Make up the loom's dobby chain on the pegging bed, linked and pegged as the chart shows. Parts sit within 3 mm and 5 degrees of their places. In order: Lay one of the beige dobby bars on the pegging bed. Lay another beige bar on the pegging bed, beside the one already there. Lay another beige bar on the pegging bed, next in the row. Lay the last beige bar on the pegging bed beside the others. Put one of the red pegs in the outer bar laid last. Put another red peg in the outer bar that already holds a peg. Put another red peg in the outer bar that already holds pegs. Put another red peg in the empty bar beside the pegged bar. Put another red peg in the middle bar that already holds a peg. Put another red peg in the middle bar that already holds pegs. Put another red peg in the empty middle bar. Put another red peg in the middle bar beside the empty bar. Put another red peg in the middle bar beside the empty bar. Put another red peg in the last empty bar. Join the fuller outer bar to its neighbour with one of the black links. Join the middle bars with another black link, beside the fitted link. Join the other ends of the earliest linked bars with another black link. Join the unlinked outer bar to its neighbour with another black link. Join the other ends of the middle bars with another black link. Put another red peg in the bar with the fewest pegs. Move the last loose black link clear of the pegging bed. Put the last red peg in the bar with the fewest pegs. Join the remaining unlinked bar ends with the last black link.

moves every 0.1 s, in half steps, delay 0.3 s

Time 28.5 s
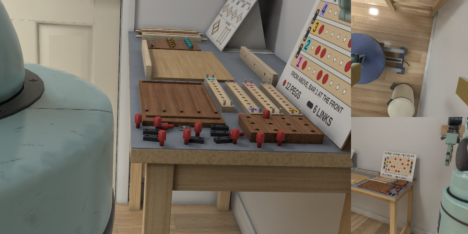C518 R565513372500600500600500509176e510327349

hold
R500504500
R500518500e500518500
R500534500e498536499
R498546501e500546500
R500552500e507546504
R500550500e507544502
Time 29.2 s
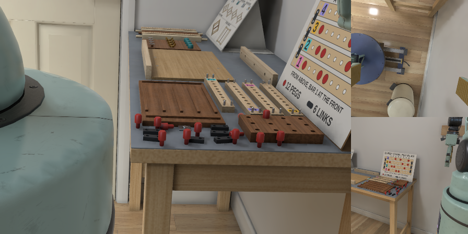C518 R565517372500600500600500509176e510331349

R500542500e502542499
R500538500e498540499
R502536499e493538498
R500524500e488532495
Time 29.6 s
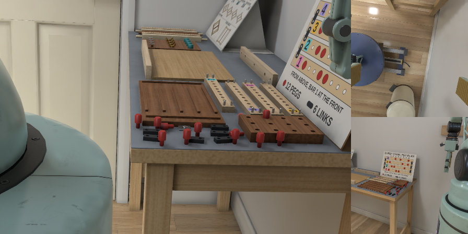C518 R565528372500600500600500509176e511341350

hold
hold
hold
hold
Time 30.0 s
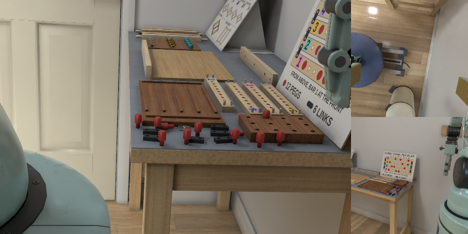C518 R565533372500600500600500509176e509347349

hold
R497504526500500500460
R493510554500500500460
R490514582500500500460
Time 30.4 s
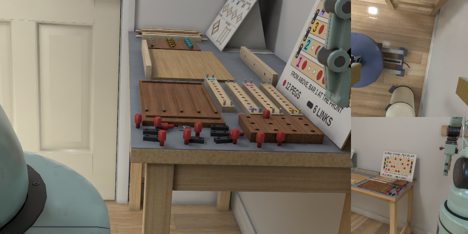C518 R565533372500600500600500509176e510347349

R488516595500498500460
R488518603502498499460
R488518603502500501460
R487516601504500501460
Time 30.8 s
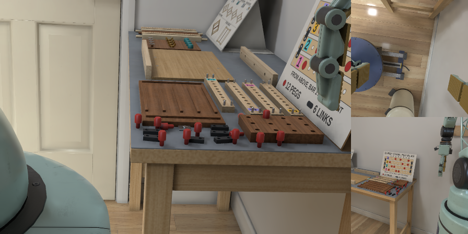C518 R563536388500600499600500510137e511349359

R487518606506498500460
R486516604506498500460
R488516603504500501460
R486518604505500503470
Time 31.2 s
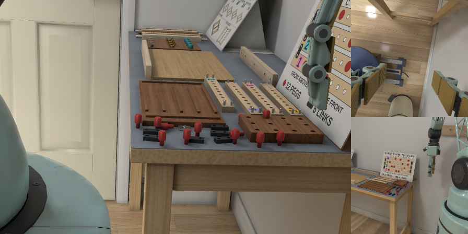C518 R560540410501600498600500510080e512354374

R486518604
R488518603
R488518603
R489518605
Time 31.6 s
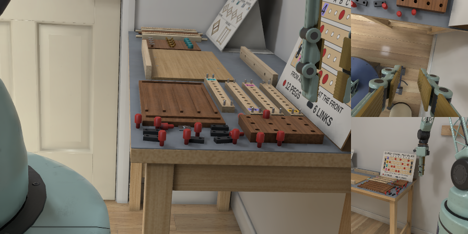C518 R557543433500600498600500510035e513360388

R487518606
R486516604
R488518603504498499500
R488518603
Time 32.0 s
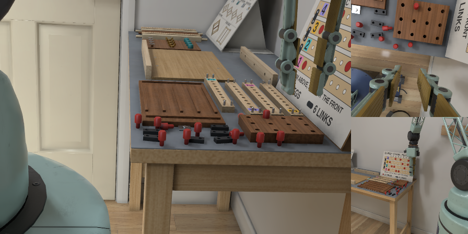C518 R554547455500600498600500510035e512367402

R489518605
R488518603506500500500
R486518604
R488518603
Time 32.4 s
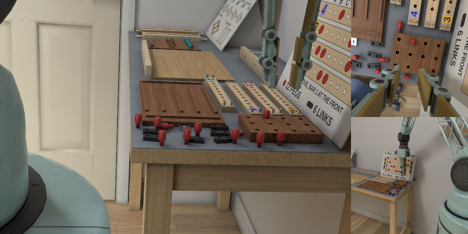C518 R552551478500600497599500511035e511375416

R488516603504498501500
R489518605
R489518605
R488518603
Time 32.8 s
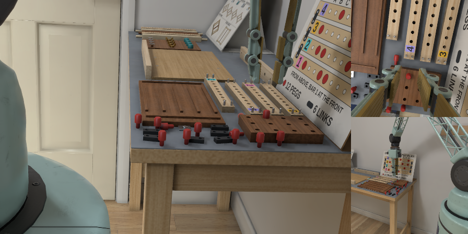C518 R549554500500600498599501511035e510385429

R489518599
R489516586
R492512567
R498506538
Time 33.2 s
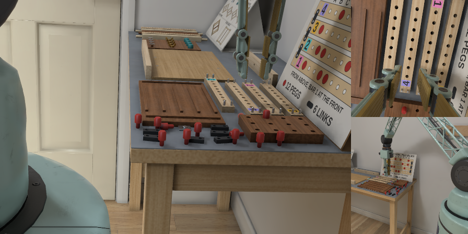C518 R546558522499600497599501511035e508398442

hold
hold
R500498500
R500502500502500499496
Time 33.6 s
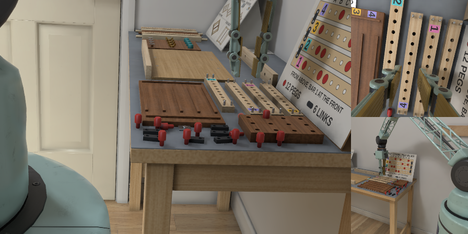C518 R545560532500600498599501511035e507404447

R498520499
R495540497500502500500
R496550499
R499546498
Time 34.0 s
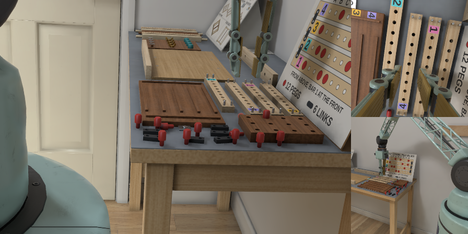C518 R545561531500600500599500511035e507403447

R500536500
R500524500
R500512500
R500508500
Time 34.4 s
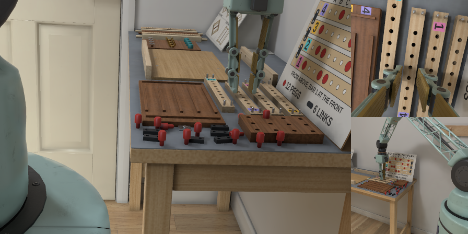C518 R544571531500600499599500510031e509409450

hold
hold
hold
R500500500500500500469
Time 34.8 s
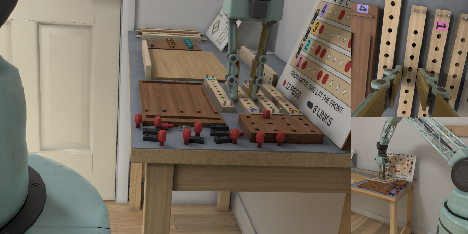C518 R544573531500600499599500510031e509410451

hold
hold
hold
hold
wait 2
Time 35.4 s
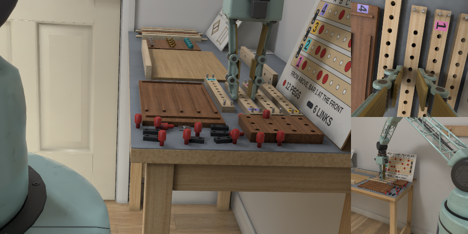C518 R544573531500600499599500510028e509410451

hold
R500474500
R500448500500504500500
R495438497500522500500
R488452495500540500500
R483468492498558501500
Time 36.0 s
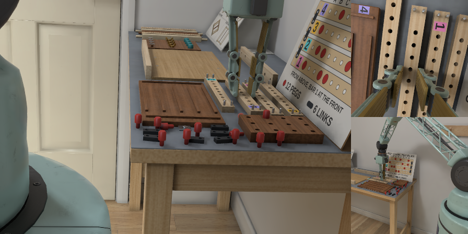C518 R544567531500600500600500509027e508406449

R481476491498570501500
R479490491498576501500
R479498491500576500500
R479500491501574502500
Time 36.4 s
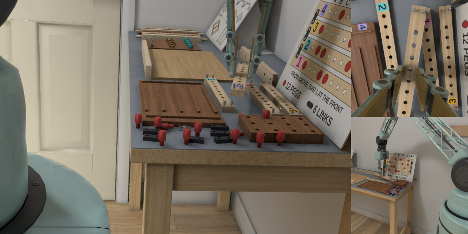C518 R541559530500600500595500467027e505400445

R478498490499574502500
R479498491499576502500
R479500491500576500500
R478500490500574500500
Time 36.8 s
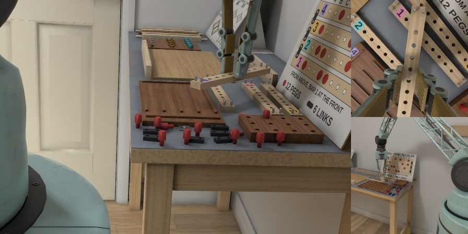C518 R536559528500600500561500421027e502398444

R478500490500574500500
R479500491498576501500
R479500491499576502500
R481498491501576502500
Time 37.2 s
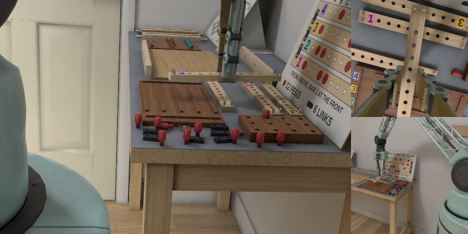C518 R532559526500600500507500400027e500395444

R481498491500576500500
R478498490498576501500
R476500490498574501500
R479500491500574500500
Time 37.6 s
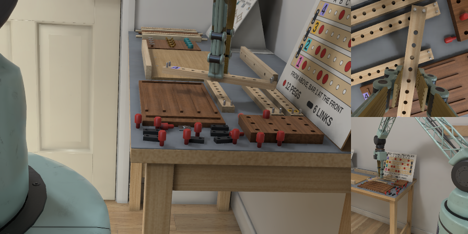C518 R527559524500600501450500413027e497393443

R479504491500576500500
R479506491500574500500
R483512492498562501500
R488514493499546502500
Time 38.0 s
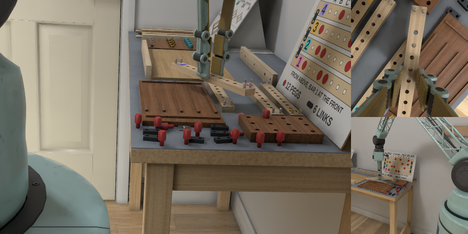C518 R522559522500600500410500456027e494392442

R493510496501526502500
hold
hold
hold
